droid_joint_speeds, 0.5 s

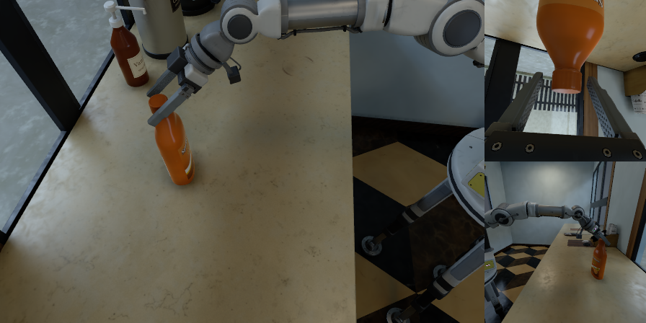R joints -42 65 26 31 -12 40 -15, 541 678 237, 31 68 -66, -91 42 1, 66. Torso joints 304. Camera 47 794 718, 48 -31 -82, -58 -81 -3

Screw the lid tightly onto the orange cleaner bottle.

[0.13, -0.28, 0.01, 0.52, 0.01, -0.26, 0.03, 0.00, 0.000]
